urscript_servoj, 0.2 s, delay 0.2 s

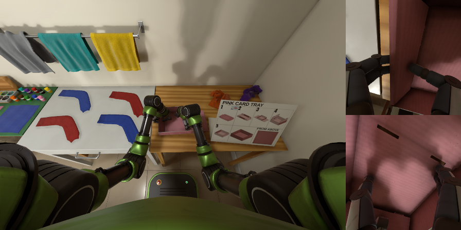R joints -17 5 106 12 -74 162, 525 -66 16, 0 -1 -100, -82 -58 0, 126, tips 0 -75 146, 12 74 147, -12 74 147. L joints -14 13 100 28 -102 116, 519 89 26, -1 19 -98, 6 -98 -19, 26, tips 0 19 124, 12 -25 130, -12 -25 131. Torso joints 557. Base. Head 0 57. Camera 99 1 770, 54 0 -84, 0 -100 0
servoj([-0.2889, 0.0902, 1.8559, 0.2121, -1.2837, 2.8224]) # right
rq_move(0) # right
set_thumb([0.000, -0.075, 0.146]) # right
set_index([0.012, 0.074, 0.147]) # right
set_middle([-0.012, 0.074, 0.147]) # right
servoj([-0.2368, 0.2204, 1.7458, 0.4945, -1.7741, 2.0213]) # left
rq_move(202) # left
set_thumb([0.000, 0.019, 0.124]) # left
set_index([0.012, -0.025, 0.130]) # left
set_middle([-0.012, -0.025, 0.131]) # left
set_torso([0.557])
set_base([0.000, 0.000, 0.0000])
set_head([-0.0008, 1.0017])

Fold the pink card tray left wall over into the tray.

servoj([-0.2900, 0.0946, 1.8286, 0.2082, -1.2855, 2.8210]) # right
rq_move(19) # right
set_thumb([0.000, -0.071, 0.147]) # right
set_index([0.012, 0.071, 0.148]) # right
set_middle([-0.012, 0.071, 0.148]) # right
servoj([-0.2571, 0.2226, 1.7169, 0.4355, -1.7720, 2.0097]) # left
rq_move(249) # left
set_thumb([0.000, 0.007, 0.119]) # left
set_index([0.012, -0.011, 0.125]) # left
set_middle([-0.012, -0.011, 0.125]) # left
set_base([0.000, 0.000, 0.0002])
